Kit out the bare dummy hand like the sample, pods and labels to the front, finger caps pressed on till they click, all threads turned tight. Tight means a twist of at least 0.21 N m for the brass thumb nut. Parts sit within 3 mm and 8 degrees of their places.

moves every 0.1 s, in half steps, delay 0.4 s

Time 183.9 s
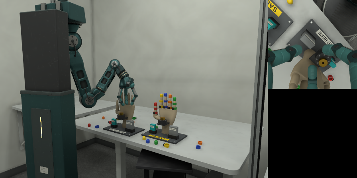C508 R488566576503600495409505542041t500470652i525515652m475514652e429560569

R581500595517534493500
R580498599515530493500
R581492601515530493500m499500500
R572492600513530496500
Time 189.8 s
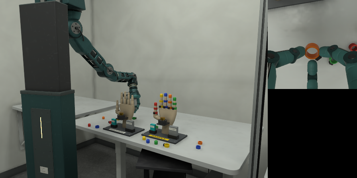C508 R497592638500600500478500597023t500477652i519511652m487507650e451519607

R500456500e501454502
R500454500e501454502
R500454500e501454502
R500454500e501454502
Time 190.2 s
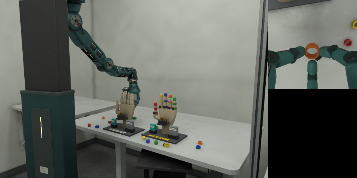C508 R497583638500600500478500597023t500477652i519511652m487507650e451510607

R500458500e501452502
R500468500t500506498i494496498e504450505
R500482500e504466505
hold
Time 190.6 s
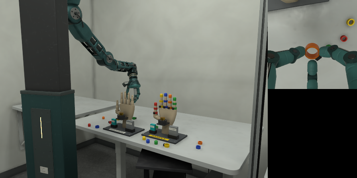C508 R497573638500600500478500597023t500477652i519511652m487507650e451500607

hold
R500502500503506497500
R498506501506516492500
R498510501512528486500
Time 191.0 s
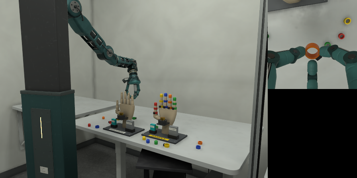C508 R497568638500600500478500597023t500478652i519511652m487507650e452491607

R501512502520538482500
R499512498525550478500
R501508496526558475500
R500502492527564477500
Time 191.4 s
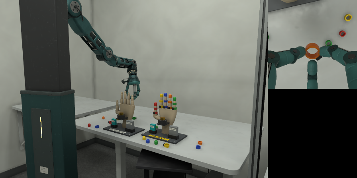C508 R498569638504600503485497599023t500478652i519511652m487507650e451493606

R499496490527564477500
R500490485525566480500
R499486484523566480500
R501484483522568483500
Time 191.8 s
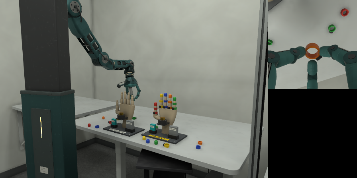C508 R498571638523596515519480596023t500478652i519511652m487507650e445501599

R499482482523568485500
R498478480521570487500
R497478478519570488500
R497476478520570490500
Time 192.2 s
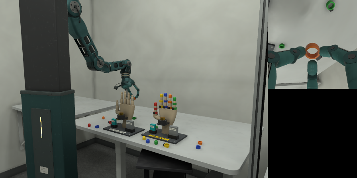C508 R499568635544588515555459573023t500478652i519511652m487507650e439507591

R497474478519570492500
R495472476519570494500
R494472473519570494500
R491472469520570496500
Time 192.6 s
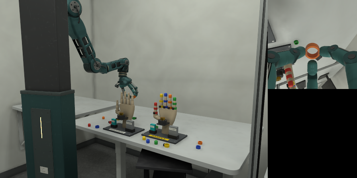C508 R499564630557582502577445532023t500478652i519511652m487507650e435510587

R490472467520572496500
R490472466520572498500
R489474464523570499500
R488474462526570503500
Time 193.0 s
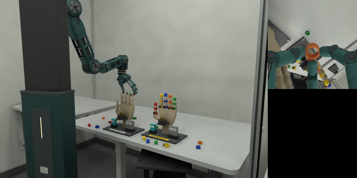C508 R497558625557580485579441484023t500478652i519511652m487507650e433512584

R488478462526568505500
R488482462525566505500
R487484464525564507500
R486486467526562509500
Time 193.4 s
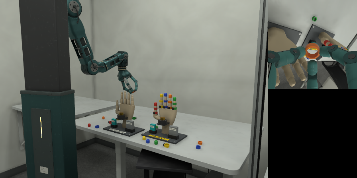C508 R495553617547584472559447439023t500478652i519511652m487507650e432513581

R487488471528558508500
R487490471528558510500
R485490471531560512500
R486490475531558512500
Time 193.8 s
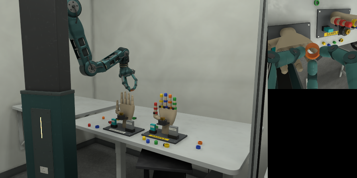C508 R492549610528591470525463411023t500478652i519511652m487507650e431514576

R487492479531554512500
R489496484526544511500
R491502490521532508500
R494514495512520505500
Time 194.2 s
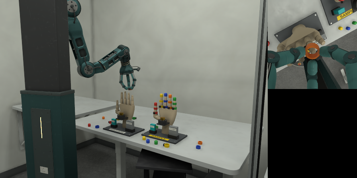C508 R488547604510598482487484402023t500478652i519511652m487507650e428516570

R499522498504510501500
R500518500
hold
hold
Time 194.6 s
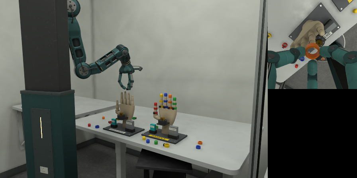C508 R486547602500600499460499408023t500478652i519511652m487507650e424517566

hold
R500502500
R500506500
R500518500
R500530500
R500536500
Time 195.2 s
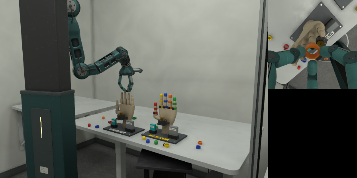C508 R486550602500600499458499409023t500478652i519511652m487507650e422517565

R500538500
R500538500
R500536500
R500522500
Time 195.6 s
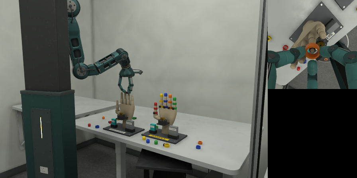C508 R486553602500600499458499409023t500478652i519511652m487507650e421518564

hold
hold
R500500500
R500504500
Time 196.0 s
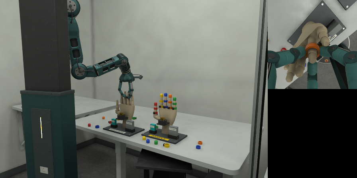C508 R486561602500600499458499409023t500478652i519511652m487507650e419518564

R500510500
R498512501
R500512500
R500512500
R500512500
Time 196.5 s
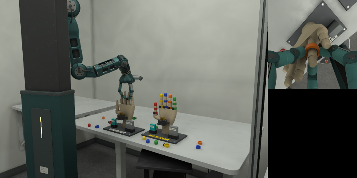C508 R486562602500600499458499409023t500478652i519511652m487507650e418518564

R500512500
R500512500
R500512500
R500512500
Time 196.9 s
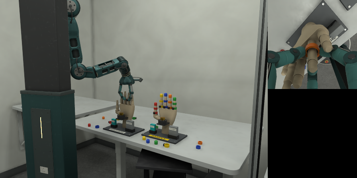C508 R486565602500600499458499409023t500478652i519511652m487507650e418518563

R500512500
R500512500
R500512500
R500512500
